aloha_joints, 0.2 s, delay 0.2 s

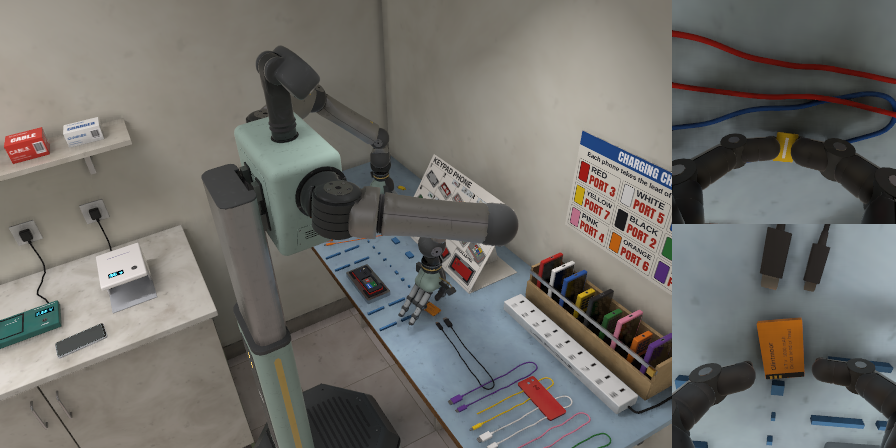R joints 82 33 -122 115 -59 -20 -24, 374 -155 881, -1 0 -100, -98 -21 1, 38, tips 0 -29 129, 23 103 129, 0 27 131, -23 100 131. L joints 83 49 -124 82 -51 0 -65, 519 392 860, 1 1 -100, 99 -17 1, 7, tips 0 14 128, 23 -95 135, 0 -10 130, -23 -95 135. Torso joints 881. Base. Camera -286 -1141 2066, 29 75 -59, 90 -43 -10
[1.455, 0.859, -2.164, 1.429, -0.882, -0.006, -1.140, 0.05, 0.000, 0.014, 0.128, 0.023, -0.095, 0.135, 0.000, -0.010, 0.130, -0.023, -0.095, 0.135, 1.426, 0.574, -2.127, 2.000, -1.022, -0.355, -0.421, 0.30, 0.000, -0.029, 0.129, 0.023, 0.103, 0.129, 0.000, 0.027, 0.131, -0.023, 0.100, 0.131, 0.881, 0.000, 0.000, 0.000]

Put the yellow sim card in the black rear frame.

[1.473, 0.874, -2.160, 1.452, -0.897, -0.010, -1.137, 0.03, 0.000, 0.013, 0.128, 0.023, -0.091, 0.138, 0.000, -0.008, 0.129, -0.023, -0.091, 0.138, 1.426, 0.574, -2.127, 2.000, -1.021, -0.355, -0.421, 0.30, 0.000, -0.028, 0.129, 0.023, 0.103, 0.129, 0.000, 0.027, 0.131, -0.023, 0.103, 0.128, 0.881, 0.000, 0.000, 0.000]
